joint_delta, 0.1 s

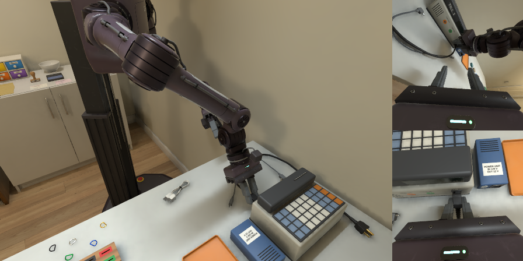R joints 83 56 -123 89 -49 -36 -4, 504 -439 47, 32 -45 -84, -80 -60 1, 18. L joints 11 5 -44 84 -35 -10 -110, 413 -218 116, 23 -92 -31, -40 -38 84, 48. Torso joints 790. Camera 351 -916 617, -3 83 -55, 100 2 -2

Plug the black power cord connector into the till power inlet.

R499498497476517501483482 L502498500495500501500500
